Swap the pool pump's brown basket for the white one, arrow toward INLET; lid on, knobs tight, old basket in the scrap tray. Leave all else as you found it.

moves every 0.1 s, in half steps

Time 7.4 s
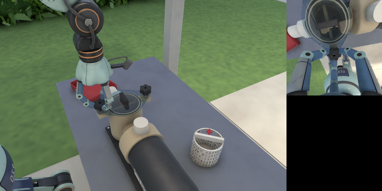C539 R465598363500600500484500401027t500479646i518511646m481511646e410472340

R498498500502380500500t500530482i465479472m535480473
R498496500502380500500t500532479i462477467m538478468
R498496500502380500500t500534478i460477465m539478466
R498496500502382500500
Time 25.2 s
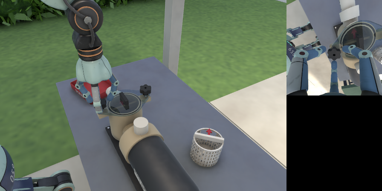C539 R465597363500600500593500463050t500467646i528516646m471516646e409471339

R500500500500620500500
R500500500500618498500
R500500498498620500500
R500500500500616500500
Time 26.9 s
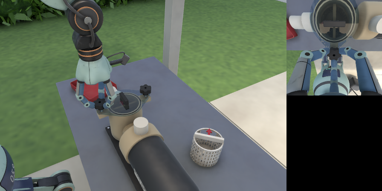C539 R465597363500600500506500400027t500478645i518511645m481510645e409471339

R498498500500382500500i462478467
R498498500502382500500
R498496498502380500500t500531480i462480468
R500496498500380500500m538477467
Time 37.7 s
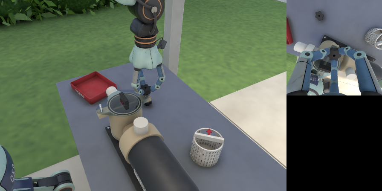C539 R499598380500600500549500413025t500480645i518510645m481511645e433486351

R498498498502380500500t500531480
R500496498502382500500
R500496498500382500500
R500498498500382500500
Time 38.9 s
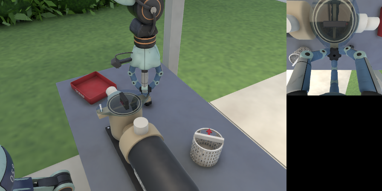C539 R499598380500600500493500600025t500480645i518509645m482511645e433486350

R502496500500382500500
R502496500502382500500i461480467m537478468
R502496500502380500500
R502496500500382500500
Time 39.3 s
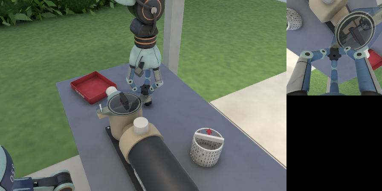C539 R499598380500600500418499558025t500480645i518510645m482511645e433486350

R500496502500386500500
R500496502500396500500
R500496502500422500500
R500496502500452500500
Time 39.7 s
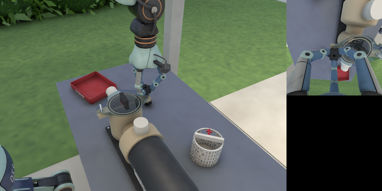C539 R499598380500600500401500487025t500480645i518510645m481511645e433486351

R500496502500478500500
R500496502500492500500
hold
hold
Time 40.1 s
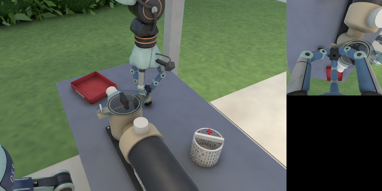C539 R499598380500600500403500476025t500480645i518510645m481511645e433486351

Rt500524486i469483477m530482478
Rt500509496i488493494m512493494
R500496502500506500500t500499500i501500500m499500500
R500498502500516500500t500497500i502501500m498501500
R500498500500554500500t500496500i503502500m496502500
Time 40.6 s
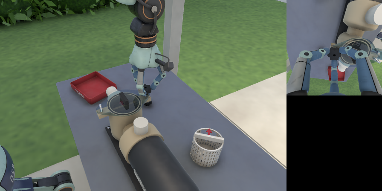C539 R499598380500600500401500486031t500477645i522511646m480512645e433486351

R500498500500596500500t500490501i508506500m492504501
R498500500500614500500i508507500m490505501
R498502500498620500500i506504500m494503501
R500500500498620500500
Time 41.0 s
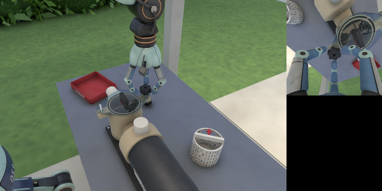C539 R499598380500600500424500565050t500468646i529517646m471516646e433486350

R500500500498618500500
R500500500500618500500
R500502500500620500500
R500500500498620500500
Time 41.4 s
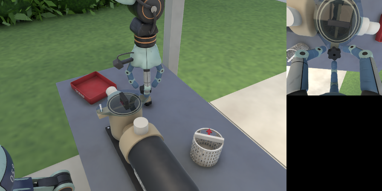C539 R499598380500600500493500600050t500468646i529517646m471517646e433486350

R500500500498618500500
R500500500500618500500
R500500500500618500500
R500500500500620500500
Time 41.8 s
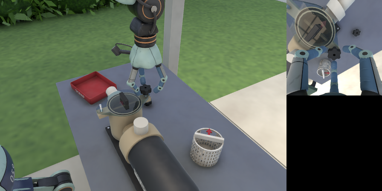C539 R499598380500600500573500568050t500468646i529517646m471517646e433486350

R500500500500620500500
R500500498498618500500
R500500500498618500500
R500500500500618500500
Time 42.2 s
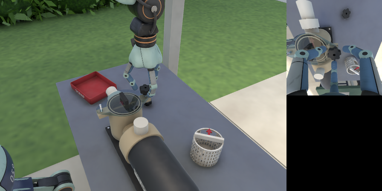C539 R499598380500600500597500474050t500468646i529517646m471517646e433486351

R500500500500620500500
R500500500498620500500
R500500500498620500500
R500500500500620498500
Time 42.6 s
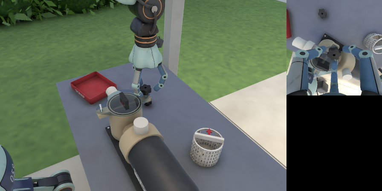C539 R499598380500600500540500408050t500468646i529517646m471517646e433486351

R500500500500618498500
R500500500498606500500
R500500500498590500500
R500500500500554500500
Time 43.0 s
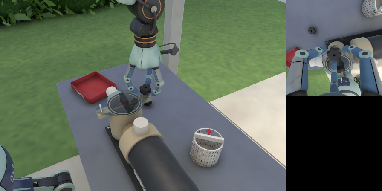C539 R499598380500600500469500405050t500468646i529517646m471517646e433486350

R500500500500518500500
R500500500
hold
Rt500505500i496497500m505497500
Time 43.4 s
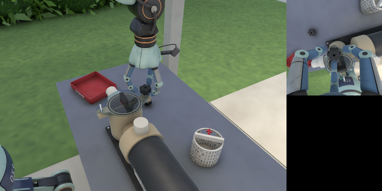C539 R499598380500600500466500406050t500468646i529517646m471517646e433486350

Rt500511500i491494500m510494500
R500500500500498500500t500511500i491495500m510494500
R500500500500494500500t500511500i490495500m511494500
R500500500500482500500t500502499i497499499m504498498
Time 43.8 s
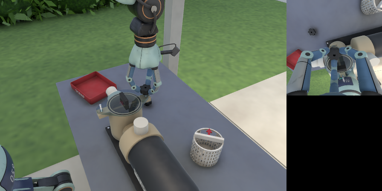C539 R499598380500600500469500405030t500477647i520512647m480511648e433486350

R498500500502442500500t500515492i482490489m520489488
R498500498502404500500t500528483i468481475m534481473
R500500498500384500500t500530481i466480472m536480470
R500498500500380500500t500532479i464478469m538480467
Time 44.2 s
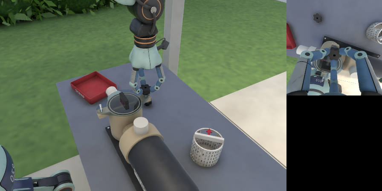C539 R499598380500600500528500404026t500479645i518511645m481509645e433486350

R500496500500380500500m538481468
R500496498502382500500
R502496498502382500500t500530480
R502496498500380500500
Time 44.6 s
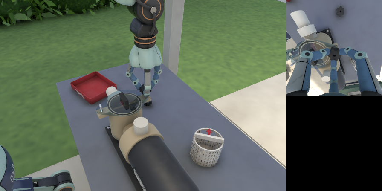C539 R499598380500600500596500473025t500480645i518511644m481509645e433486350

R502496500500382500500
R502496500502382500500
R502496500502380500500
R502496500500378500500
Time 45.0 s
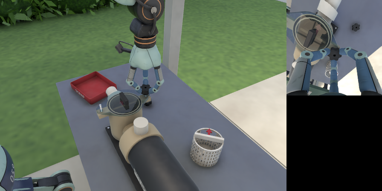C539 R499598380500600500581500559025t500480645i518511644m481509645e433486350

R502496500500380500500
R500496500502382500500i465477469m539482468
R500496500502380500500
R500496502500380500500
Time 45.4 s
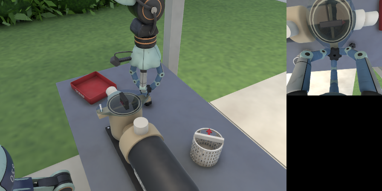C539 R499598380500600500505500600025t500480645i518511644m482509645e433486350

R500496502500380500500
R500496502500382500500
R498496500500382500500
R498496500502380500500
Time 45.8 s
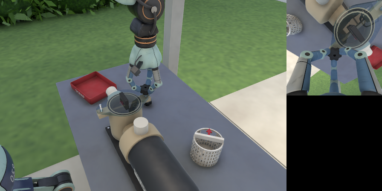C539 R499598380500600500424500565025t500480645i518511644m482509645e433486350

R498496500502380500500
R498496500500386500500
R498496500500396500500i465476469m539482468
R498496500500414500500
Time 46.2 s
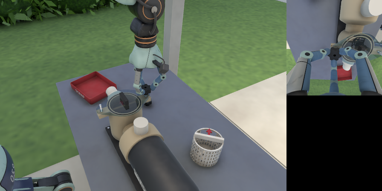C539 R499598380500600500400500491025t500480645i518511644m482510645e433486350

R498496498500450500500
hold
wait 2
Rt500516492i480486488m523490487
Rt500501500i499500500m501500500
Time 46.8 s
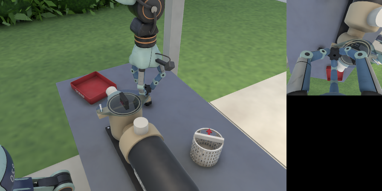C539 R499598380500600500403500476026t500479645i518511645m482510645e433486350

R498496498500504500500t500498500i502501500m498501500
R498498498500514500500t500497500i503502500m497502500
R500498500500554500500t500492500i507504500m493505500
R500498500500596500500t500490500i508504501m492506500
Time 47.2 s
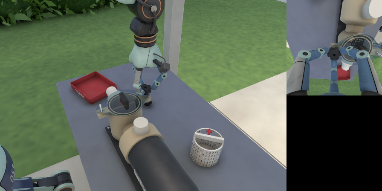C539 R499597380500600500400500505038t500473645i523514645m476513646e433486350

R500500500498614500500t500492501i506503501m494504501
R500502500498618500500t500497501
R500502500500618500500
R500500500500618500500
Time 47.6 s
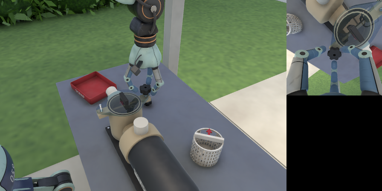C539 R499598380500600500440500580049t500467646i528516646m472516646e433486350

R500500500500618500500
R500500500500618500500
R500500500500618502500
R500500500500618502500
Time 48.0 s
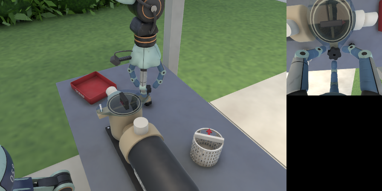C539 R499598380500600500526500597049t500467646i528516646m472516646e433486350

R500500500498620500500
R500500500498620500500
R500500500500618500500
R500500500500618500500
